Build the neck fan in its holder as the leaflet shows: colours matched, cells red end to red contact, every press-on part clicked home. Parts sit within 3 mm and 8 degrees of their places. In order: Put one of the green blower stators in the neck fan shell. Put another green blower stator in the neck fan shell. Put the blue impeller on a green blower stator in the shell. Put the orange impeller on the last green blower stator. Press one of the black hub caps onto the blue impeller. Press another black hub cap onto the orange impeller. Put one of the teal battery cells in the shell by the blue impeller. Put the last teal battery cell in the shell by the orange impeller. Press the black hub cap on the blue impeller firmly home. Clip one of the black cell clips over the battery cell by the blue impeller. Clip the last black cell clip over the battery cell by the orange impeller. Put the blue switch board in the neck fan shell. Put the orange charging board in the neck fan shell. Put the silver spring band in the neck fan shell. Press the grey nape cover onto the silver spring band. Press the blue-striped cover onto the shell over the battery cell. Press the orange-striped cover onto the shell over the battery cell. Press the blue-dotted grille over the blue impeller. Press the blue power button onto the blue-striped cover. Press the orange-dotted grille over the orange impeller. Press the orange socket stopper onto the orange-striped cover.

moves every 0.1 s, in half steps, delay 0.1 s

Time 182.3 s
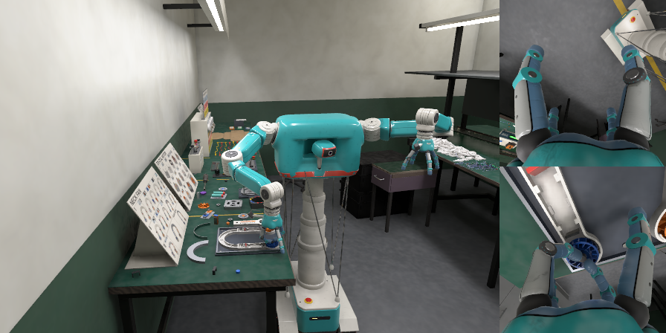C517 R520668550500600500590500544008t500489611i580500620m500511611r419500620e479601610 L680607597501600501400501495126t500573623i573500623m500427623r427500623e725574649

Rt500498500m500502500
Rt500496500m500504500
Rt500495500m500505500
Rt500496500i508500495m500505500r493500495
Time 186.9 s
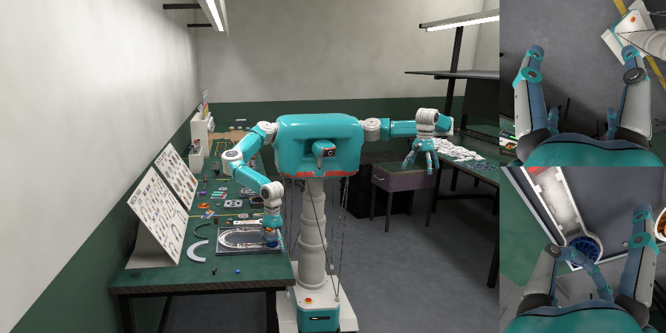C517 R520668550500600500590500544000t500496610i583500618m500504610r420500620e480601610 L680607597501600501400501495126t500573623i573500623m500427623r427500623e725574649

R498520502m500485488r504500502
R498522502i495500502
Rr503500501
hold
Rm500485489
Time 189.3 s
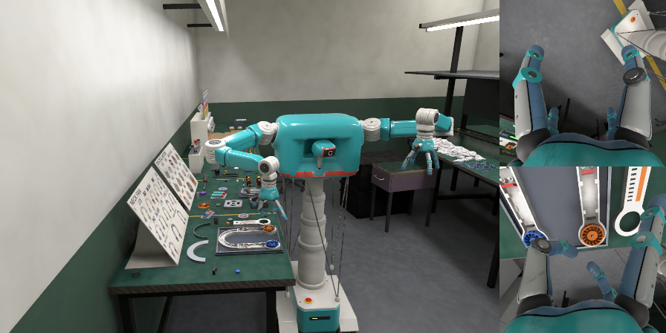C517 R518650584500600499571501571022t500482611i595500610m500518612r404500608e457590625 L680607597501600501400501495126t500573623i573500623m500427623r427500623e725574649

R497498534500490500500
R500498518
hold
hold
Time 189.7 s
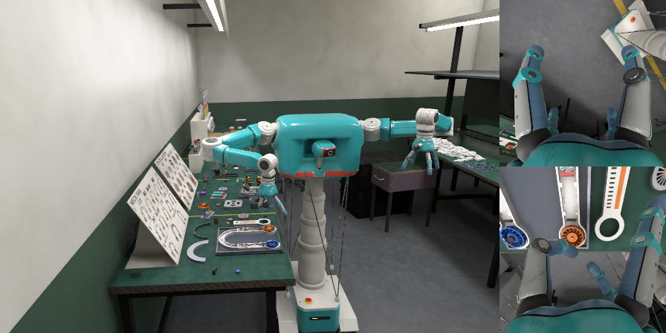C517 R517650588500600499567501574022t500482611i595500610m500518612r404500608e456590627 L680607597501600501400501495126t500573623i573500623m500427623r427500623e725574649

hold
B496500500
B485500500
B470500500
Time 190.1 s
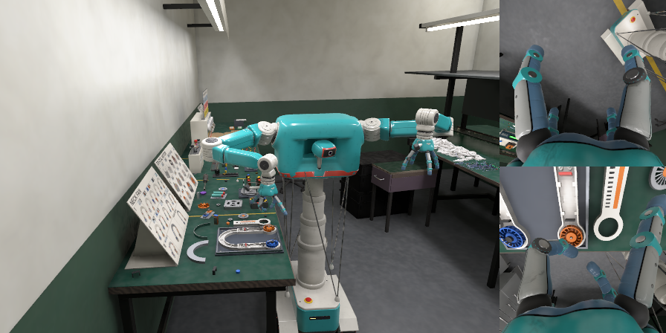C517 R517651590500600500567500574022t500482611i595500610m500518612r404500608e455590630 L680607599501600501400501495126t500573623i573500623m500427623r427500623e725574652

B458500500
B450500500
B446500500
B448500500
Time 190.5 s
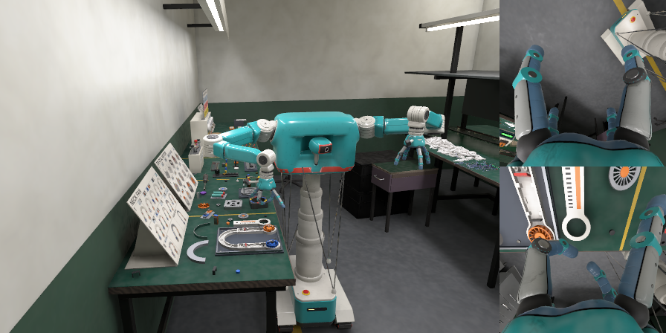C517 R516650611500600499568501574022t500482611i595500610m500518612r404500608e454590650 L679607620501600501400501495126t500573623i573500623m500427623r427500623e724574672

B455500500
B467500500
B483500500
hold
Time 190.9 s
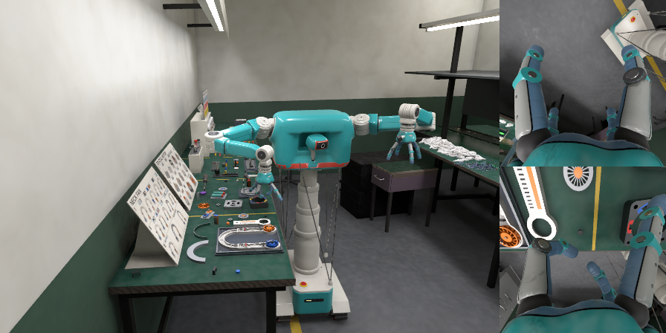C517 R516650626500600499567501574022t500482611i595500610m500518612r404500608e454590664 L678607635501600500400501495126t500573623i573500623m500427623r427500623e724574686

hold
hold
hold
hold
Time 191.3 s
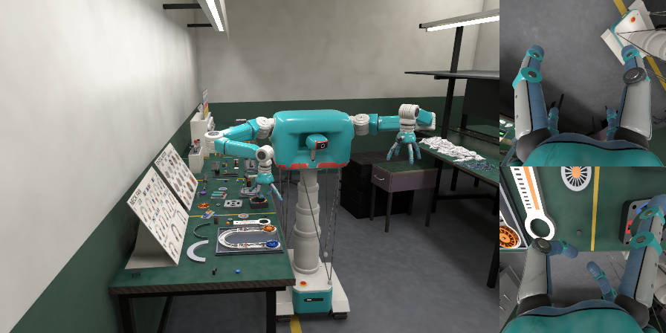C517 R516650626500600499567501574022t500482611i595500610m500518612r404500608e454590664 L678607635501600501400501495126t500573623i573500623m500427623r427500623e724574686

hold
R500510496 B500500500
R503526494
R503544492
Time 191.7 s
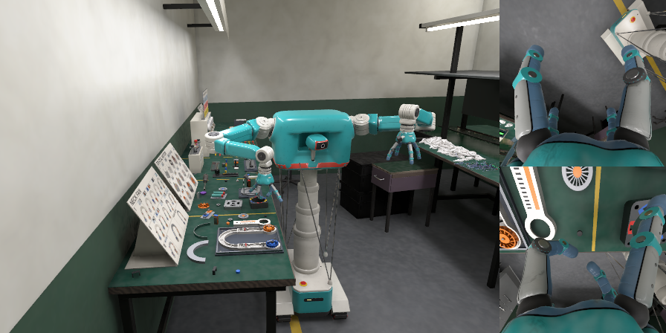C517 R516654625500600499568501574022t500482611i595500610m500518612r404500608e454591664 L678607635501600501400501495126t500573623i573500623m500427623r427500623e724574686

R503556490
R503548494
R500536500500500500500
R500522502
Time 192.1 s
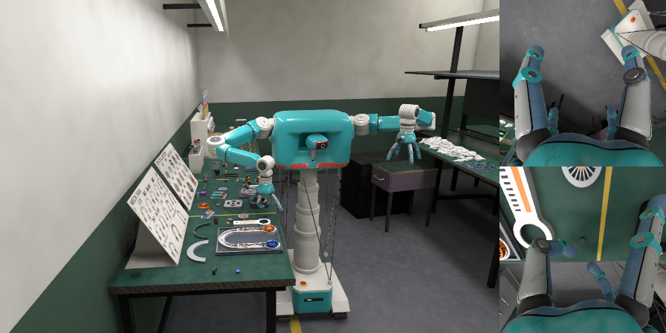C517 R516664623500600500567500574022t500482611i595500610m500518612r404500608e456597663 L678607635501600501400501495126t500573623i573500623m500427623r427500623e724574686

R500512502
R500504500
R500502502
hold
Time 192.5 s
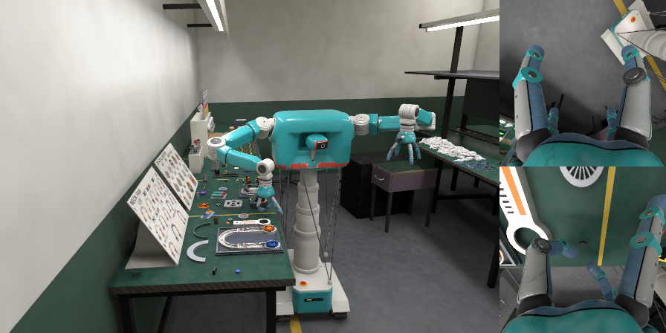C517 R516666623500600500567500574022t500482611i595500610m500518612r404500608e456598663 L678607635501600501400501495126t500573623i573500623m500427623r427500623e724574686

hold
R500496500
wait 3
R500506502
R500514502
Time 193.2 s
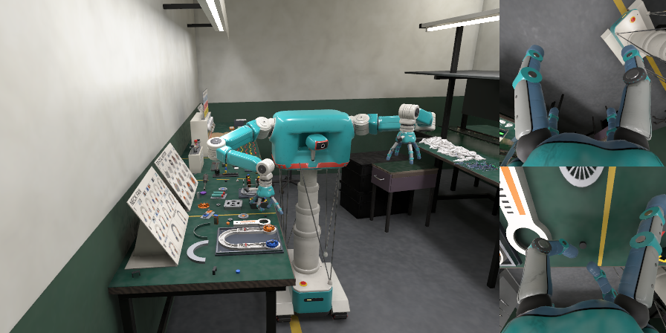C517 R516667623500600500567500574022t500482611i595500610m500518612r404500608e456599663 L678607635501600501400501495126t500573623i573500623m500427623r427500623e724574686

R500524502
R500528500502500498500
R500528500
R500524502
